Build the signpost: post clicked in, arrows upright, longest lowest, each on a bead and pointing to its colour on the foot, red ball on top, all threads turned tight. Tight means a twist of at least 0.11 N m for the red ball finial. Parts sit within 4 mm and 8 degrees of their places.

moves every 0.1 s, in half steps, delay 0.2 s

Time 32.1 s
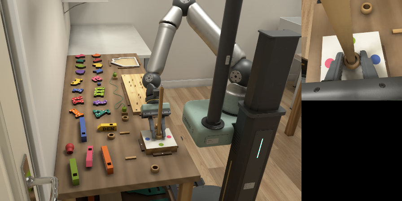C528 R516656472516571431402500478030e539546563

hold
hold
R494494506
R489476521
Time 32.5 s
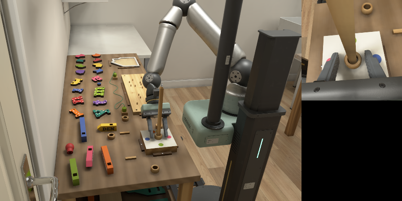C528 R517656472516570431403500478046e539547564

R478458533
R458450542
R436450543502498500500
R424456538504498500500
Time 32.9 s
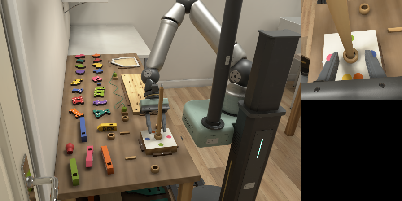C528 R513650478515571431402500478047e545541564

R415466532506498500491e489498485
R409474527506498502500
R405482523506498502500
R403488517506498502500
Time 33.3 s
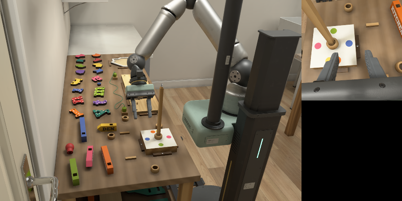C528 R495641486516573434403500476038e544539560

R401492515506500502500
R401496513506500504500
R400500511506498504500
R400506509506498502500
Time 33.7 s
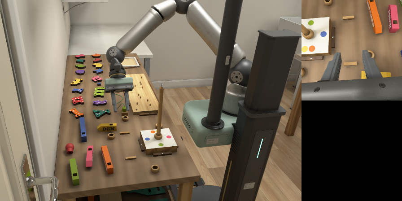C528 R473638490516576437403501475038e533546555

R402514507506500502500
R406520503506500504500
R416528500506500504500
R434536497504500502500
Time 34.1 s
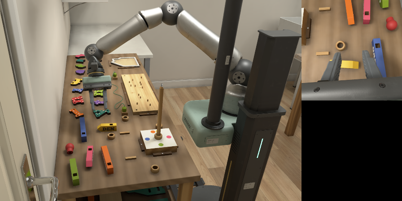C528 R452640492516579441403500474038e521559547

R456540496
R476538495
R490528496
hold
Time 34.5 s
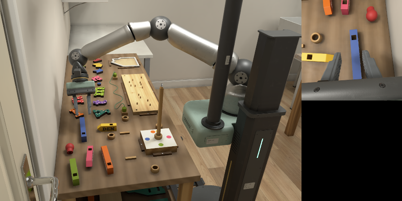C528 R439647491516581443404500474038e513571541

hold
hold
hold
R505514486e498506502
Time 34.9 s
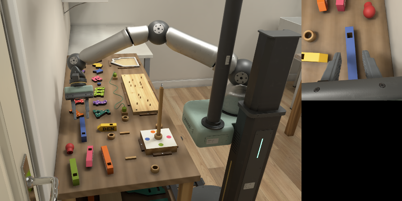C528 R438650491515581443403500474038e513572541

R509528472e496510498
R512538465
R512540465500498500500
R511540471
